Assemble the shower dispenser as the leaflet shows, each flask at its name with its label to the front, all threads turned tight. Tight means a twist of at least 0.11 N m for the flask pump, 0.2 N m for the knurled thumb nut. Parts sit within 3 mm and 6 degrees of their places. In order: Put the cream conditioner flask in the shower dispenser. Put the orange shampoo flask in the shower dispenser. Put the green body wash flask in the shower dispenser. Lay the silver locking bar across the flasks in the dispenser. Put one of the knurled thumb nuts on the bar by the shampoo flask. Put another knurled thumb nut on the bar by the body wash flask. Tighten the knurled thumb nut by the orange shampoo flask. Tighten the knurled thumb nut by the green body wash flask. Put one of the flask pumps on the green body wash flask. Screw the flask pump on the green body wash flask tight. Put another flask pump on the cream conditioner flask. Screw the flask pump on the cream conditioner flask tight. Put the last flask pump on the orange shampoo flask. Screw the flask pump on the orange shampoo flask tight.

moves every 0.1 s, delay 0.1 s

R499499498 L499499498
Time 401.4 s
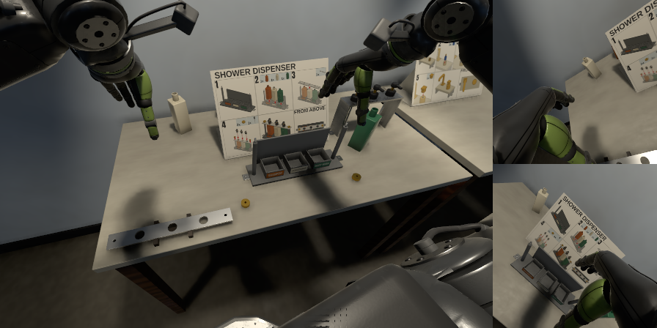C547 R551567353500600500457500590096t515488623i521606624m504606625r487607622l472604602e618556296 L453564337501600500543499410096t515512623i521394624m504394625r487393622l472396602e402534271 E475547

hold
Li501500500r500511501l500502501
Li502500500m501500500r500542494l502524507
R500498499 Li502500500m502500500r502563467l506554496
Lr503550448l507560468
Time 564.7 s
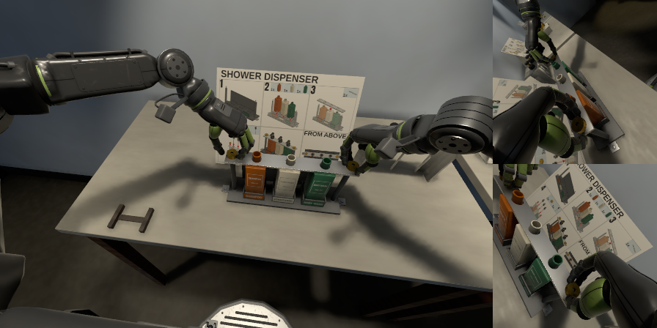C550 R563602332500600500465500594018t513531624i524562625m506566625r490540560l479540554e628543259 L491603342501600500401501516033t515477625i523429625m507429625r490460566l479461559e405544308 E507550

R501498500500515500500t507528489i498489496m500487495r500501497l500501498
R501498501500515499500t508527490l500501498
R501498501500515499500t508526490
R501498500500511500500i497490497m499488495r499501499l500501499
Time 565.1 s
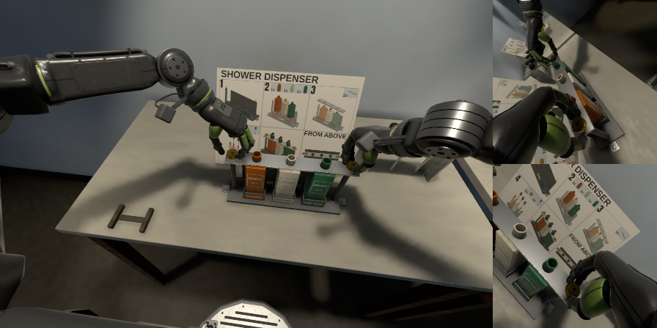C550 R563602333500600500487500599017t511531624i525561625m507566625r490541557l479541552e627542261 L491603343501600500401501516033t515477625i523429625m507429625r490460566l479461559e405543308 E507550

R501498500500508500500t509524491i497491497
R501498500500506499500e497495505
R501499500500506499500t511522492m499489496r500502499
R501499500500506500500i498491497
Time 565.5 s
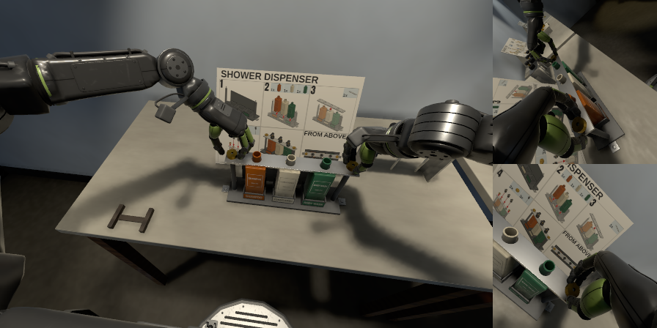C550 R563602333500600500498500600017t511531624i524561625m506566625r490542556l478542551e626541264 L491603342501600500401501516033t515477625i523429625m507429625r490460566l479461559e405544308 E507550

R501498500500505500500t511522493m499490496
R501498500500505500500i498492497
R501499500500506500500
R501499500500506499500
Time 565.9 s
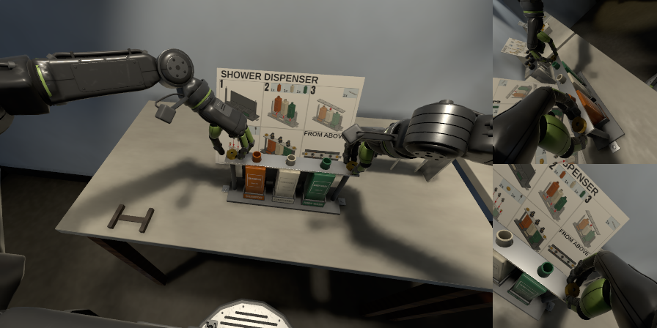C550 R563602333499600500505500600018t512531624i524561625m506565625r490543556l478542551e625541265 L491603342501600500401501516033t515477625i523429625m507429625r490460566l479461559e405544308 E507550

R500498500500506499500
R500498500500506500500t511522492
R501499500501505500500
hold
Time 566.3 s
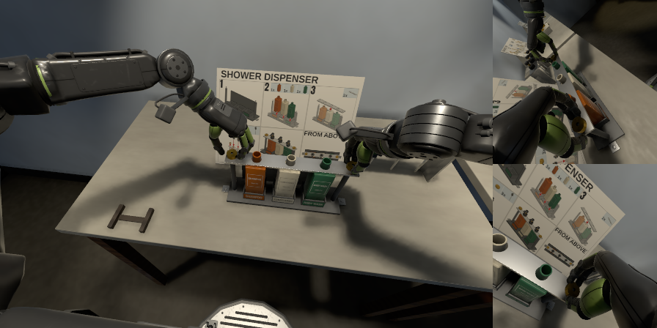C550 R563602333500600500513500599018t512530624i524561625m505565625r490543556l478542551e624540267 L491603342501600500401501516033t515477625i523429625m507429625r490460566l479461559e405544308 E507550

R501499499500502499500
R502498499t503523492i498491497m500488495
Rt502523491i498490497
Rt501518494i498493498m500490496
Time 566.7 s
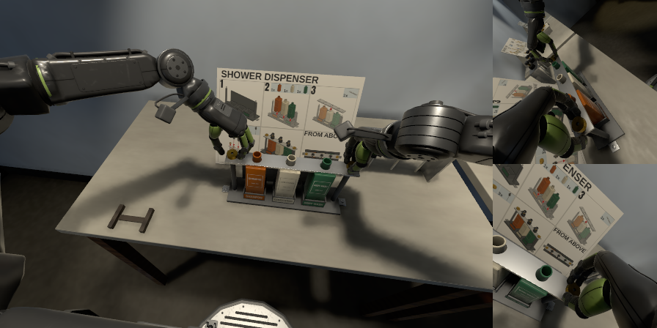C550 R563602333500600500514500599015t519532624i524560625m505565625r490543556l478542551e624540267 L491603342501600500401501516033t515477625i523429625m507429625r490460566l479461559e406544308 E507550

R502499499500499500500t500506498i499498499m500497499
R502499499500498500500t500499500i500501500m500501500
R502499499500498500500t501497500i500503500m500503500
Rt501496500i500505500m500505500
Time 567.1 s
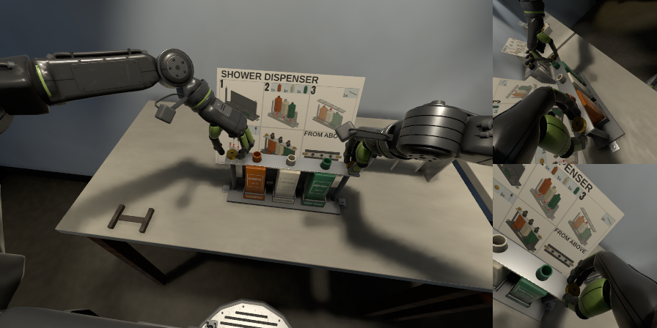C550 R563602333500600501512499599019t519530624i524562625m505567625r490543556l478542551e624540267 L491603342501600500401501516033t515477625i523429625m507429625r490460566l479461559e405543308 E507550

R501499499499499500500t498493500i500508500m500506500r500498504l500498504
Rt496494500i500508500m501502500r500499503l500499503
R500499499500499500500i500504500r500498506l501498506
hold
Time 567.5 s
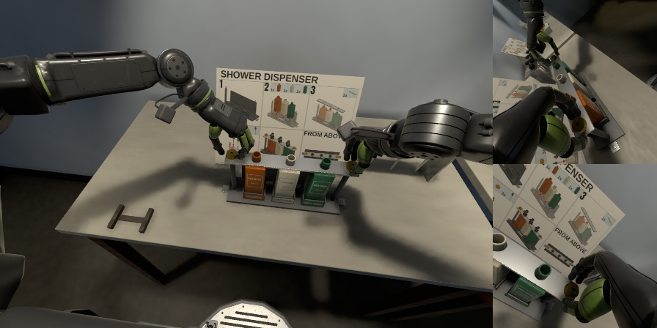C550 R563602333500600500511500599033t517523624i524571625m506572625r490542559l478540554e624541266 L491603342501600500401501516033t515477625i523429625m507429625r490460566l479461559e405544308 E507550

Rr500500504l500500503
Rr500500502l500500502
Rt499500500i500501500m500501500r500499503l500500502
R499499499500499500500t500505500i499499500m500499500r500499502l501500501
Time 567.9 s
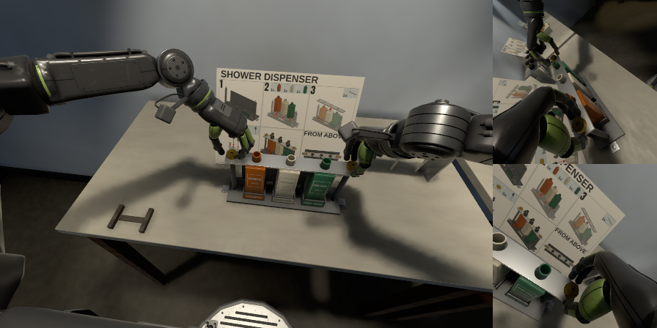C550 R563602333500600500511500599033t516522624i524571625m506571625r490541564l478539558e624541266 L491603342501600500401501516033t515477625i523429625m507429625r490460566l479461559e405544308 E507550

R499499499500497500500t500499500i500501500m500501500l501500501
R499499499500496500500t500503500i500498500m500498500
R499499499500495500500t499498500i500500501m500500501r500500501
R500499499500492500500
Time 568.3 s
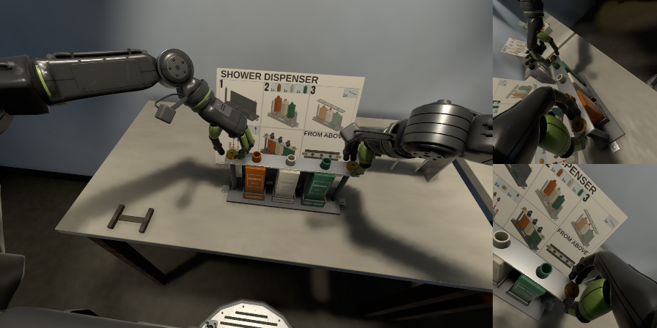C550 R563602333500600500506500600031t515525624i524570625m506570625r490540565l479539560e625541265 L491603342501600500401501516033t515477625i523429625m507429625r490460566l479461559e405544308 E507550

R500499498500486500500
R500499498500477500500e506501487
R500499498500470500500
R500499499500467500500
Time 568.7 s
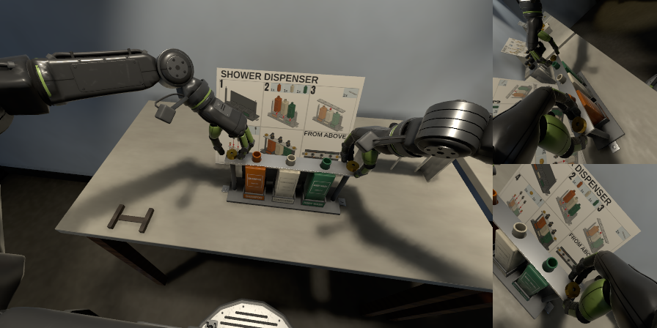C550 R563602332500600499478501598033t515523624i523571626m506571626r490540566l479539560e627542261 L491603342501600500401501516033t515477625i523429625m507429625r490460566l479461559e405543308 E507550

R500499499501469500500
R500498500501480500500
hold
hold
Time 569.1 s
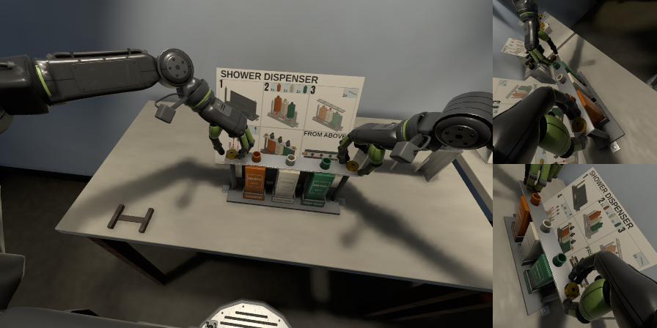C550 R563602333500600500445500584033t515523624i523571626m506571626r490540566l479539560e629543258 L490603342501600500401501516033t515477625i523429625m507429625r490460566l479461559e405543308 E507550

hold
R500499499500500500500t500510500i500493499m500494499
R501499499
Rt500506501i500494500m500495500
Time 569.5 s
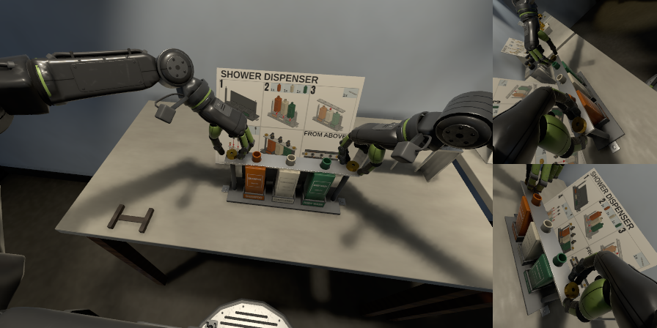C550 R563602333500600500445500584025t515527624i524567625m506568625r490540566l479539560e629543258 L491603342501600500401501516033t515477625i523429625m507429625r490460566l479461559e405543308 E507550

Rt500498500i500496500m500496500
R499499499500501500500t501510497i499495499m500496499r500500499l500500499
R499500499500502500500t502522492i499491497m499491496r500500497l500500497
R500500499500503500500t503529489i498488496m499488495
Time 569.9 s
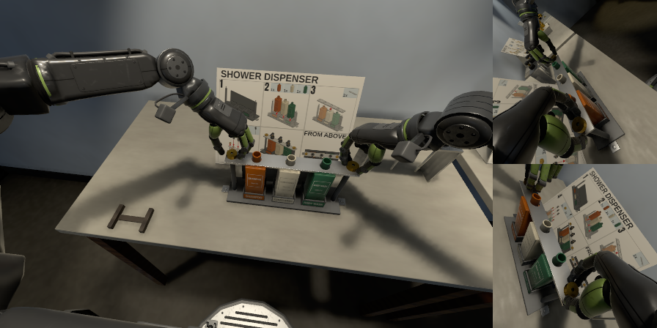C550 R563602333500600500446500584020t515529624i524564626m506565625r490540566l479539559e629543258 L491603342501600500401501516033t515477625i523429625m507429625r490460566l479461559e405543308 E507550

R500499499500505500500t504527490i498489496r500500497l501500497
R499498500500509500500t504527490i498487496m500487495r500500497l501501498
R499498500500513500500r500500497l501501498
R500499500501515500500i498488496m500488495r500500497l500500498e497495504
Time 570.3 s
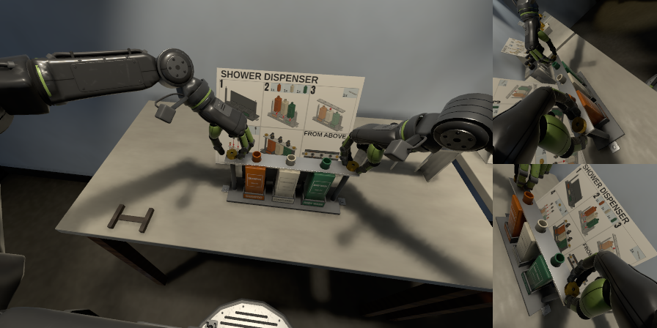C550 R563602333500600500455500589018t513530624i524563625m506565625r490540561l479540556e629543258 L491603342501600500401501516033t515477625i523429625m507429625r490460566l479461559e405544308 E507550

R500499500501515499500t506525491i498489496m499488495r500500497l500500498
R500498500500511499500t507524492i498491497l500500498
R500499500500507500500t509522492m499489495r500501498l500501498
R501499500500506500500t510522493i498492498
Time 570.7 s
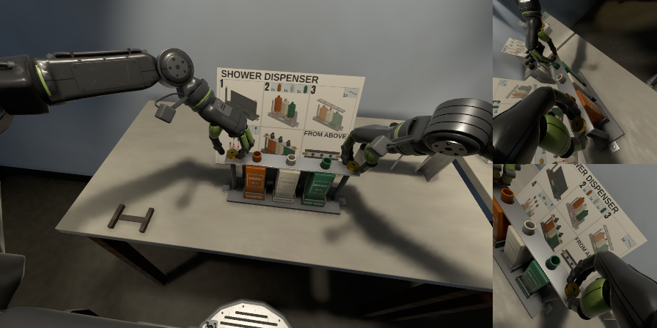C550 R563602333500600500472500596018t511530624i524562625m506565625r490540558l479540553e628542260 L491602343501600500401501516033t515477625i523429625m507429625r490460566l479461559e406543308 E507550

R501498500500505500500t509521493i498493498m499489496r500501498l500501499
R501499500500505499500r499501499l500501499
R502499500500506499500
R502499500500506500500
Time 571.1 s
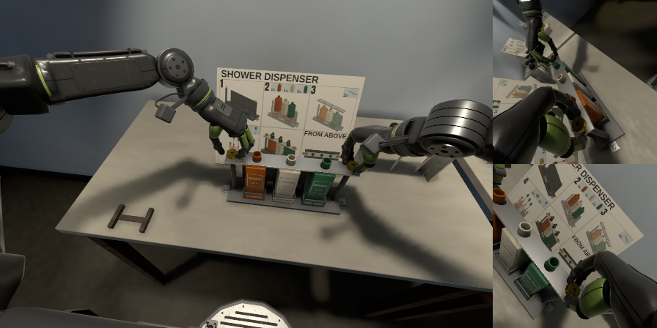C550 R563602333500600500479500598018t515531624i524561625m506566625r490541557l478541551e628541261 L491602343501600500401501516033t515477625i523429625m507429625r490460566l479461559e406543308 E507550

R502499500500505500500m499488495r500502499
R502499500500505500500
R502499500500506499500
R502499500500506499500
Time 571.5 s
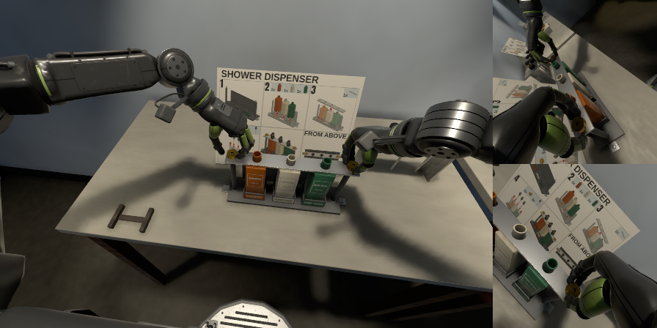C550 R563602333500600500486500599018t515531624i524561625m506566625r490543556l478542551e627541262 L491602343501600500401501516033t515477625i523429625m507429625r490460566l479461559e406543308 E507550

R502499500500506500500
R502498500500506500500
R501498500500505500500t505522493i498492497
R501499500501505499500
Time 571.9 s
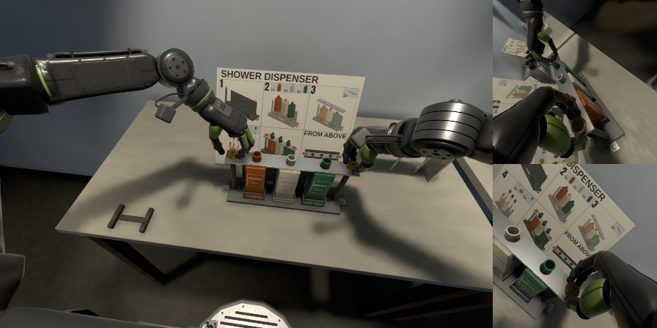C550 R563602333500600500494500600018t514531624i524562625m506565625r490543556l478542551e626541263 L491602342501600500401501516033t515477625i523429625m507429625r490460566l479461559e406543308 E507550

R501499500501506499500
R501498500500506500500
R501498500500506500500
R501499500500509500500
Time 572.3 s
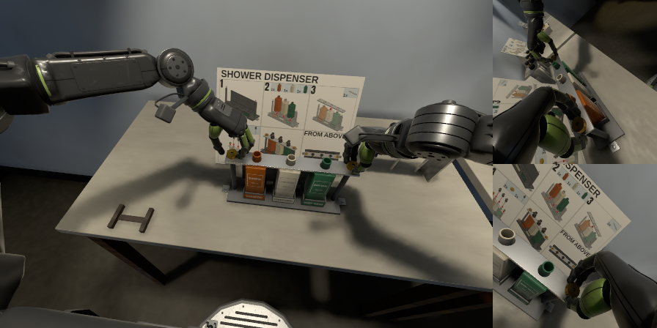C550 R563602333500600500502500600018t513530624i524562625m506565625r490543556l478542551e626541264 L491602342501600500401501516033t515477625i523429625m507429625r490460566l479461559e406543308 E507550

R501499500500512499500e494494510
R501498500500509499500t508522493m500489496
hold
hold
